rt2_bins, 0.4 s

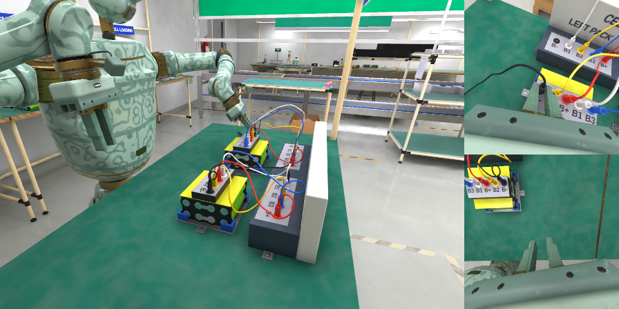R 369 -348 252, 15 2 -99, 19 -98 1, 20. L 529 216 122, 63 11 -77, 17 -99 0, 13. Base. Camera 752 -695 431, -29 86 -41, 95 32 1

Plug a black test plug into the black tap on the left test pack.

0 128 128 128 128 128 128 208 128 128 119 128 128 128 255 128 128 128
